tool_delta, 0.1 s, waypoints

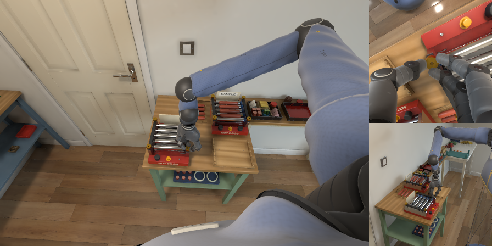R 18 749 446, 1 100 1, -84 1 54, 9, tips 0 -18 176, 15 19 178, -15 7 177. Base. Head -19 51. Camera 870, 0 78 63, 100 0 0

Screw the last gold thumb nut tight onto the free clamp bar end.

R502500499500501527491t500524488i500478491m500488495 B500500500 E502499
